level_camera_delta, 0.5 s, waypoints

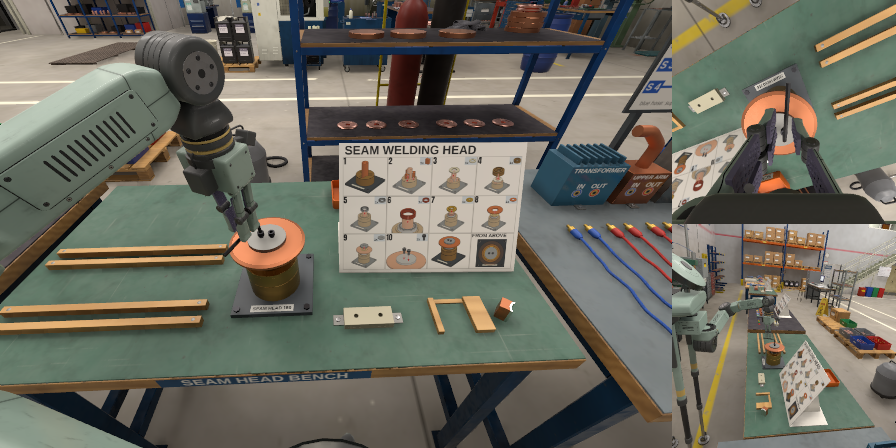R -165 319 380, 3 100 8, -92 0 38, 20. Base. Head -4 40. Camera 538, 0 64 77, 100 0 0

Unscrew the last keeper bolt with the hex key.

R498519502498506500480 B500500500 E499500
